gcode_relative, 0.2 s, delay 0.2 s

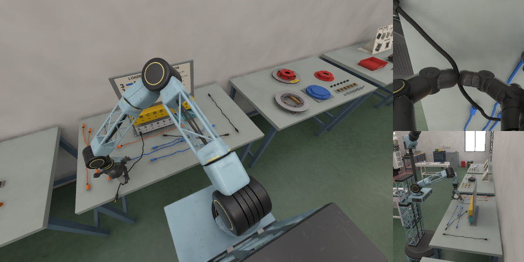R 507 409 48, 5 -16 -99, 100 2 5, 0, tips 0 -13 157, 30 97 176, 0 10 159, -30 95 176. Base. Camera 9 173 915, 57 -26 -78, -41 -91 0

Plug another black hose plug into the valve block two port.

G91 G1 X0.4 Y-0.3 Z-6.6 A0.1 B0.3 C-0.6 S0.0
M100 (thumb) 0.0 -11.1 6.8
M100 (index) 0.0 10.8 -5.8
M100 (middle) 0.0 14.8 12.1
M100 (ring) 0.0 11.1 -6.0
M100 (base) -0.3 0.0 0.0
